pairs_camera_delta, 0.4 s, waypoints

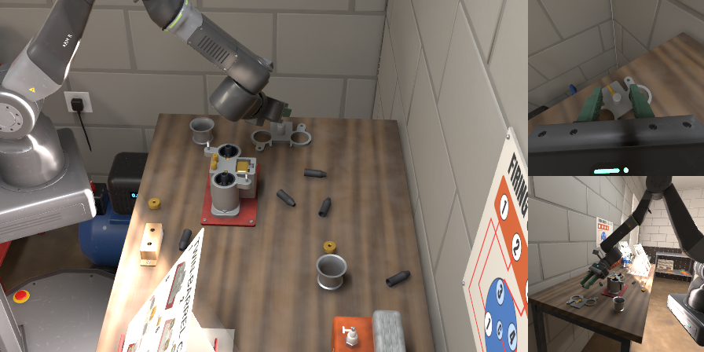R 31 -156 1580, 43 0 91, 85 35 -40, 40. Base. Camera 1028, 0 -75 -67

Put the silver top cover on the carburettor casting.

position x=+10 y=+32 z=+51 rotation rx=+0.1 ry=+0.1 rz=+0.1 | base forward=+0 left=+0 turn_left=+0.0
